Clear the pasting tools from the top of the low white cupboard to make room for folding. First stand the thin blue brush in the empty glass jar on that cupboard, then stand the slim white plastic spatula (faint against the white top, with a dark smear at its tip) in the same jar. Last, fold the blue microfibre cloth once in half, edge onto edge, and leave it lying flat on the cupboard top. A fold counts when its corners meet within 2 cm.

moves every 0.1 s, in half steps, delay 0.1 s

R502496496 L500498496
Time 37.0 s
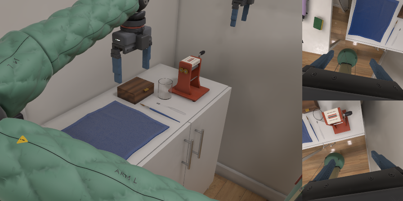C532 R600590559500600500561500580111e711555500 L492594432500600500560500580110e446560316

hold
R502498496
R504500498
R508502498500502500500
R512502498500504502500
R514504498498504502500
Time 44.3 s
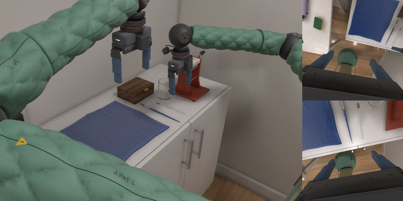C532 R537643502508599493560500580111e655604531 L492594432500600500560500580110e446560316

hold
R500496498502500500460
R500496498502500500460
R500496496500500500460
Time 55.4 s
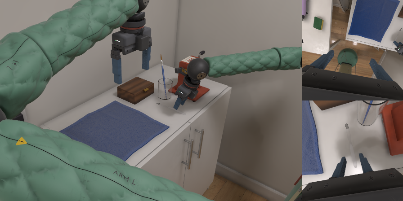C532 R538676521473594521561500580040e678614527 L492594432500600500560500580110e446560316

R502530496
R500512496
R502506496
R500500498
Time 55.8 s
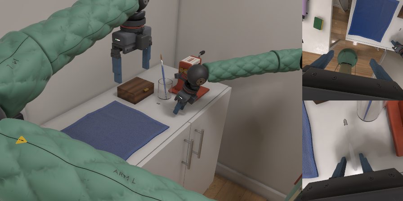C532 R538682521473594521561500580040e678615527 L492594432500600500560500580110e446560316

R500498498
hold
hold
R500496498500500500468
hold
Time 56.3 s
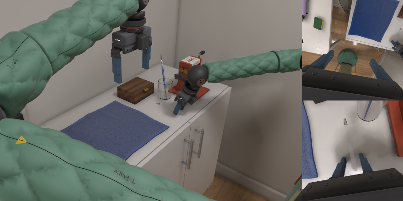C532 R538682521473594521561500580040e677615527 L492594432500600500560500580110e446560316

hold
hold
hold
hold
R502484498500498500500
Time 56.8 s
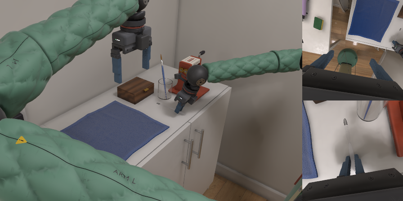C532 R538682521473594521561500580014e677615527 L492594432500600500560500580110e446560316

R502464496500492498500
R500440496498484496500
R498418498496474492500
R498414504494470488500
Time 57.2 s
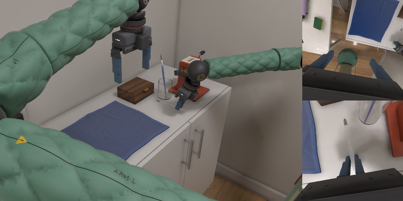C532 R538676521473594518556500583014e678614527 L492594432500600500560500580110e446560316

R496428506494468486500
R494444510496468484500e464480509 Le498506508
R492456512496466482500e456478509
R492460512496468482500
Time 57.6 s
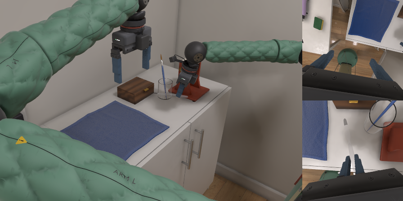C532 R537661523479597509535499594014e675609528 L492594432500600500560500580110e446560316

R494462512496470482500
R494460514496470480500
R494458516498468478500
R492458516500470480500
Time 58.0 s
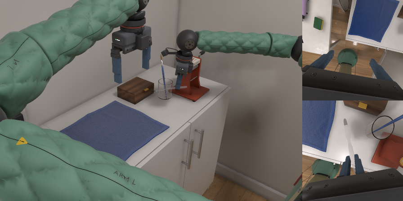C532 R536653526492600501511500599014e667605529 L492594432500600500560500580110e446560316

R494460516502474480500
R496464514502478482500
R498472510500484486500
R498480506500490492500
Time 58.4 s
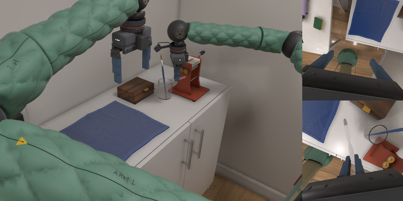C532 R534645530506600501491500600014e657602531 L492594432500600500560500580110e446560316

hold
hold
hold
R498492502502494496500
